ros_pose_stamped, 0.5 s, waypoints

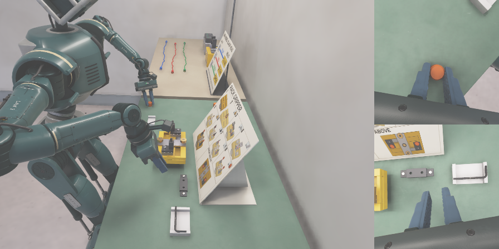R 389 -315 157, 45 8 -89, 17 -98 0, 18. L 272 361 18, 21 -35 -91, -86 -51 0, 21. Base. Camera 435 -957 705, 3 85 -53, 100 -1 5
right_pose: {position: {x: 0.3890, y: -0.3146, z: 0.1568}, orientation: {x: -0.968, y: -0.085, z: -0.236, w: 0.021}}
right_gripper: {position: 0.0185}
left_pose: {position: {x: 0.2717, y: 0.3612, z: 0.0183}, orientation: {x: 0.851, y: -0.482, z: 0.184, w: 0.104}}
left_gripper: {position: 0.0215}
base: {forward: 0.0000, left: 0.0000, turn_left: 0.000}

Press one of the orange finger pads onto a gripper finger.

right_pose: {position: {x: 0.3890, y: -0.3147, z: 0.1569}, orientation: {x: -0.968, y: -0.084, z: -0.236, w: 0.021}}
left_pose: {position: {x: 0.3195, y: 0.2343, z: 0.1214}, orientation: {x: 0.827, y: -0.522, z: 0.177, w: 0.110}}
left_gripper: {position: 0.0002}
